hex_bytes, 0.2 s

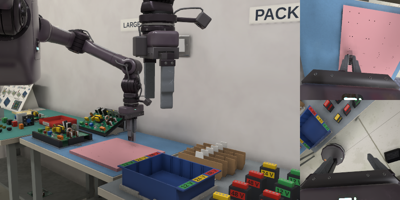R 14 88 596, 0 100 0, 24 0 -97, 110. L -78 352 1310, 1 100 0, -65 1 -76, 11. Base. Camera 409, 0 16 99, 100 0 0

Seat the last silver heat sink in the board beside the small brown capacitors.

80080080080080080000073C82E7767FC7E45B8EF4800800800
